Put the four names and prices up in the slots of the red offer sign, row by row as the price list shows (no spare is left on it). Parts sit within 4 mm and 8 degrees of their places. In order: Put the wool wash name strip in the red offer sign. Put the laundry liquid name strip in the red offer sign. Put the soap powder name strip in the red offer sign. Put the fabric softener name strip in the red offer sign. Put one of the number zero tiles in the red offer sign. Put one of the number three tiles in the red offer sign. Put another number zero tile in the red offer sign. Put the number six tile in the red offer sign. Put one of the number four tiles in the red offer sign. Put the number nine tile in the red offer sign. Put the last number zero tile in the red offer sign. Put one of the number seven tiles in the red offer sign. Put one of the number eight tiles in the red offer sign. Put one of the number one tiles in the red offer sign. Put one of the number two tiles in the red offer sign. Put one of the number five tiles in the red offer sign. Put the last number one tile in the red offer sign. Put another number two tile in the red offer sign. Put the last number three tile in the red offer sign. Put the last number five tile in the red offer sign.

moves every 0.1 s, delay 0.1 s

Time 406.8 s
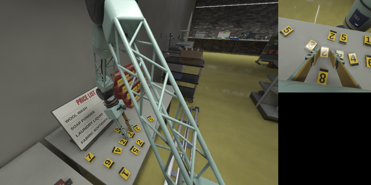C530 R480658380540590481457500410047e480479350 E477532

hold
R500500500500500500497
hold
R500500500500500500496
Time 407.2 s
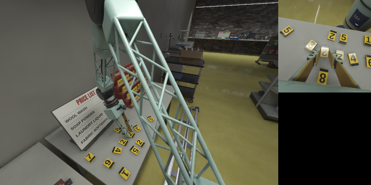C530 R480658380540590482457500410038e480479350 E477532

R500500500500500500508
hold
hold
hold
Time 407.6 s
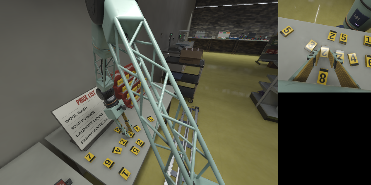C530 R480658380540590482457500410038e480479350 E477532

hold
R500498500
R501494501
R503489504500500501500
R508485509501500503500
R516483518503501506500
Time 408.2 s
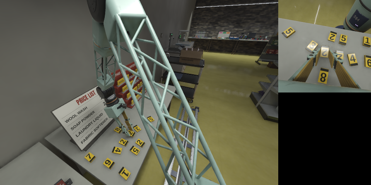C530 R481655382539590482457500410038e481477348 E477532

R524482528504501509500
R530484538505500512500
R534487545507500514500
R536489550509501515500
